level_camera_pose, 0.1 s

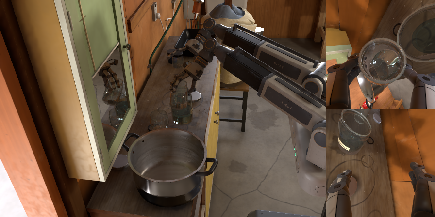R 32 798 1525, -66 63 -41, -75 -63 23, 126, tips 0 -75 146, 12 74 147, -12 74 147. L 15 801 1278, -64 67 -38, 58 74 34, 67, tips 0 44 145, 12 -40 147, -12 -40 146. Camera 1013, -4 57 82, 100 7 0
R508700631434563459425437523126t500500500i500500500m500500500 L504700569436567462558574534067t500500500i500500500m500500500

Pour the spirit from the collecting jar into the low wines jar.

L503699571432559456557580517052t500464490i500530493m500531493
